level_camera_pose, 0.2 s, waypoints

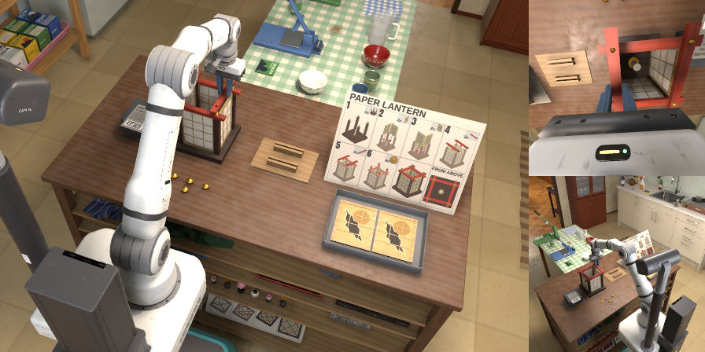R -54 1046 1214, 0 100 0, -94 0 33, 17. Base. Camera 1282, 5 76 64, 100 -6 0
R486761553500600500406500533017 B500500500

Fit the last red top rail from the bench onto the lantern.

R487764554500600501406500533000
